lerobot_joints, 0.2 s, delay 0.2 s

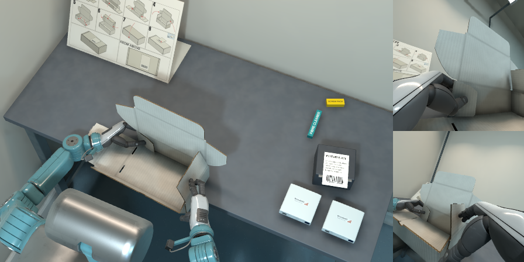R joints 17 22 -36 136 5 -53 43, 449 -9 900, 35 58 -73, 84 16 53, 96, tips 15 -9 124, 21 105 125, 4 102 125. L joints 24 35 -12 77 136 -43 -49, 579 241 840, 26 -90 -35, -85 -4 -53, 0, tips 25 -46 121, 24 -62 126, 5 -55 123. Torso joints 231. Base. Camera -143 -414 2454, 44 28 -85, 51 -86 -1
{"right_j1.pos": 16.7, "right_j2.pos": 21.5, "right_j3.pos": -36.4, "right_j4.pos": 136.0, "right_j5.pos": 5.3, "right_j6.pos": -52.6, "right_j7.pos": 43.4, "right_grip.pos": 100, "right_thumb_x.pos": 14.6, "right_thumb_y.pos": -8.7, "right_thumb_z.pos": 124.0, "right_index_x.pos": 21.4, "right_index_y.pos": 104.7, "right_index_z.pos": 124.6, "right_middle_x.pos": 4.1, "right_middle_y.pos": 101.8, "right_middle_z.pos": 125.3, "left_j1.pos": 23.7, "left_j2.pos": 35.4, "left_j3.pos": -12.1, "left_j4.pos": 76.7, "left_j5.pos": 135.8, "left_j6.pos": -42.6, "left_j7.pos": -49.3, "left_grip.pos": 0, "left_thumb_x.pos": 24.9, "left_thumb_y.pos": -45.9, "left_thumb_z.pos": 120.6, "left_index_x.pos": 23.9, "left_index_y.pos": -61.9, "left_index_z.pos": 125.9, "left_middle_x.pos": 4.9, "left_middle_y.pos": -55.1, "left_middle_z.pos": 123.4, "t1.pos": 230.5, "forward.pos": 0.0, "left.pos": 0.0, "turn_left.pos": 0.0}

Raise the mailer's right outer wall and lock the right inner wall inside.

{"right_j1.pos": 12.6, "right_j2.pos": 10.7, "right_j3.pos": -45.7, "right_j4.pos": 132.0, "right_j5.pos": -23.6, "right_j6.pos": -55.6, "right_j7.pos": 45.4, "right_grip.pos": 91, "right_thumb_x.pos": 14.7, "right_thumb_y.pos": -3.6, "right_thumb_z.pos": 124.8, "right_index_x.pos": 21.3, "right_index_y.pos": 98.2, "right_index_z.pos": 125.6, "right_middle_x.pos": 4.1, "right_middle_y.pos": 96.6, "right_middle_z.pos": 125.2, "left_j1.pos": 23.8, "left_j2.pos": 35.0, "left_j3.pos": -12.0, "left_j4.pos": 76.2, "left_j5.pos": 135.8, "left_j6.pos": -43.0, "left_j7.pos": -50.0, "left_grip.pos": 0, "left_thumb_x.pos": 17.0, "left_thumb_y.pos": -64.4, "left_thumb_z.pos": 110.7, "left_index_x.pos": 20.2, "left_index_y.pos": -39.2, "left_index_z.pos": 115.8, "left_middle_x.pos": 4.9, "left_middle_y.pos": -53.4, "left_middle_z.pos": 122.5, "t1.pos": 231.4, "forward.pos": 0.0, "left.pos": 0.0, "turn_left.pos": 0.0}
